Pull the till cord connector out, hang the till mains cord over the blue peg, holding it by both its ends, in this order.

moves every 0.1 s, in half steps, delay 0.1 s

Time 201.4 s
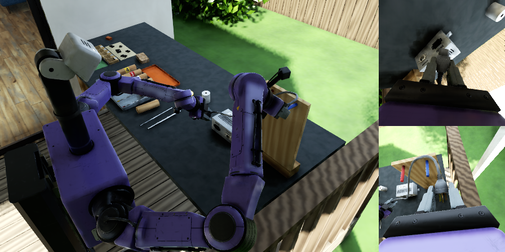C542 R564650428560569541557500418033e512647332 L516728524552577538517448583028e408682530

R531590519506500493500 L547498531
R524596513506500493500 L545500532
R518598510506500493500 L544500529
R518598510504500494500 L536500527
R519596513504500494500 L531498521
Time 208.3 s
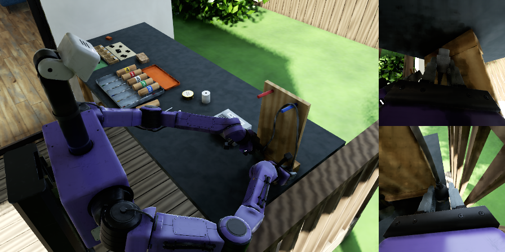C542 R591745447567557547557500418033e517691350 L568745472565576501524478594028e451699489

R502502499
hold
R502502499500502500505
R502504499499502503500 L500502500
R501506497497502503525 L497502499501502502514
L497502497
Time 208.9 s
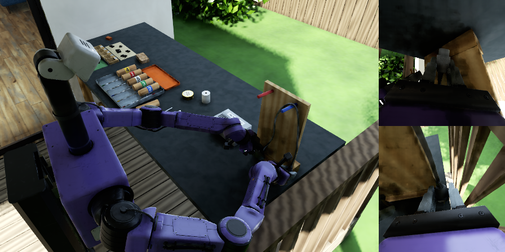C542 R591745447567557547557500418033e517691350 L568745472565576501524478594028e451699489

R500506496497500503531 L497502497501502502517
R491504489 L485496496504504500500
R475504478 L469492494509508500504
R456500470 L451486494511514500500
R441500461 L439484492513516501500
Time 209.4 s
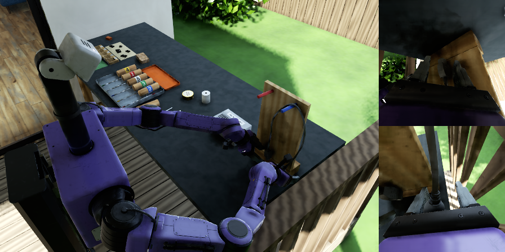C542 R590746446566559546557500418064e517691348 L566745472564577501527476593053e449699492

R435498459 L433482493513518501500e457510556
R433498458 L434480495515518500500e458506554
R425494455 L431478494516520502500e458498554
R415490453 L427472493518522501503e458492554
R405486449 L420466492519524503500
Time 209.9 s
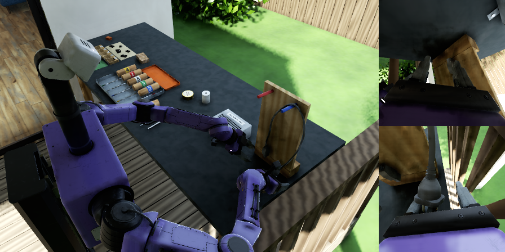C542 R577746437566559546557500418064e515690335 L553741470565576501538466586053e441700504

R394482445 L414462495521526502500
R391482444 L414462495521526502500
R392480445 L416464494521524502500
R407482454 L430468494518520501500
R426486463 L444476497513516501500
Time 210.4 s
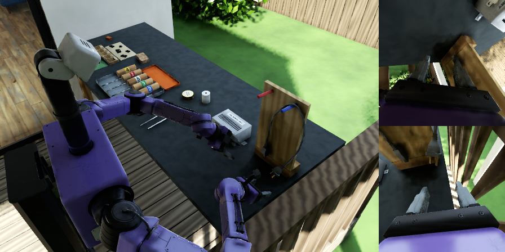C542 R556743426566559546557500418064e511687320 L536733469565576501552455573056e431696515

R453492477 L464484499509510500500
L482492499
hold
hold
hold
